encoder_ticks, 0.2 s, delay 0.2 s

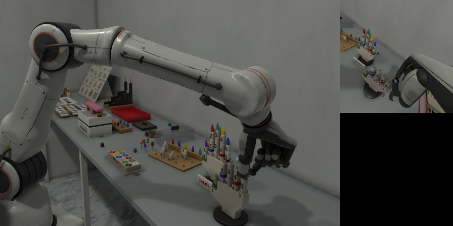R joints 73 20 85 21 74 -92, 382 -527 158, 8 11 -99, 96 -26 5, 8, tips 25 45 154, 25 86 157, 9 63 95, -14 59 84, -31 58 76. Torso joints 353. Base. Camera -328 -705 508, 82 50 -26, 53 -85 2
2875,2278,3020,2287,2891,1002,8,25,45,154,25,86,157,9,63,95,-14,59,84,-31,58,76,353,0,0,2048

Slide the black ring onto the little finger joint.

2866,2252,3067,2303,2865,1002,5,25,47,153,25,83,156,9,62,95,-14,59,84,-30,58,76,353,0,0,2048
